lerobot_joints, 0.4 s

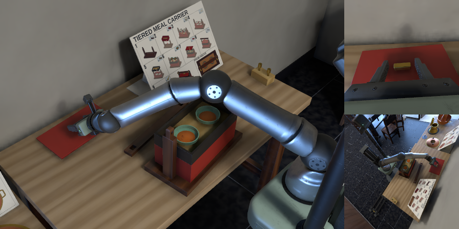R joints -26 58 20 66 85 -36 98, 760 410 827, 83 7 -55, 9 -100 0, 62. Torso joints 384. Base. Camera -248 919 1849, 53 -52 -67, -69 -72 1
{"j1.pos": -25.7, "j2.pos": 58.4, "j3.pos": 20.4, "j4.pos": 65.6, "j5.pos": 85.4, "j6.pos": -35.7, "j7.pos": 97.7, "grip.pos": 56, "t1.pos": 383.8, "forward.pos": 0.0, "left.pos": 0.0, "turn_left.pos": 0.0}

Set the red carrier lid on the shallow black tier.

{"j1.pos": -26.0, "j2.pos": 60.8, "j3.pos": 19.8, "j4.pos": 63.8, "j5.pos": 84.1, "j6.pos": -35.1, "j7.pos": 98.7, "grip.pos": 56, "t1.pos": 383.8, "forward.pos": 0.0, "left.pos": 0.1, "turn_left.pos": 0.0}
